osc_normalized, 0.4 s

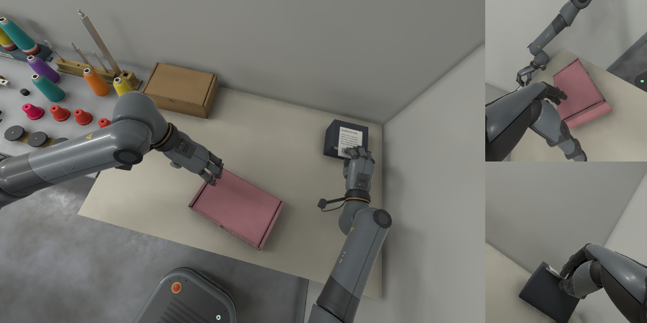R 844 -195 78, 76 22 -61, 59 17 79, 2, tips 17 41 123, 25 59 124, 6 61 125, -13 57 122. L 531 168 141, 4 9 -100, -20 98 8, 96, tips 17 13 121, 29 -106 123, 6 -107 125, -18 -107 121. Base. Camera 410 -21 695, 35 16 -92, 51 -86 5

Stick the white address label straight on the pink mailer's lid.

[-0.066, -0.034, 0.029, 0.000, 0.000, 0.000, 1.00, 0.001, 0.014, -0.009, -0.007, -0.021, -0.011, 0.000, -0.017, -0.008, 0.000, -0.008, -0.006, -0.002, 0.003, 0.000, 0.000, 0.000, 0.000, -1.00, 0.000, 0.000, 0.000, 0.000, 0.000, 0.000, 0.000, 0.000, 0.000, 0.000, 0.000, 0.000, 0.002, 0.000, 0.002]
